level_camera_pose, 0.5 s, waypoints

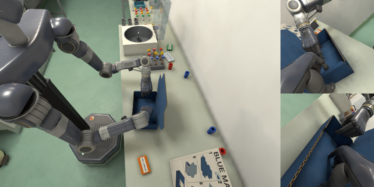R 37 822 379, 22 97 -1, 8 -1 100, 56, tips 12 -2 125, 14 95 126, 6 44 72, -9 40 64, -21 40 58. L 21 793 533, 1 100 -7, 0 7 100, 16, tips 16 -18 124, 20 -52 121, 7 -46 60, -10 -43 56, -22 -42 51. Base. Camera 838, 0 82 57, 100 0 0
R509706345522597499508499600056t500500500i500500500m500500500r500500500l500500500 L505698383501600493500507600016t500500500i500500500m500500500r500500500l500500500 B500500500

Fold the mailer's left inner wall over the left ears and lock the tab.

R509710344521598498508500600056t503501500i502500500m500500499r499500500l500500499 L506697385500600493500507600009t499487501i494485504m500503514r500503510l500503509
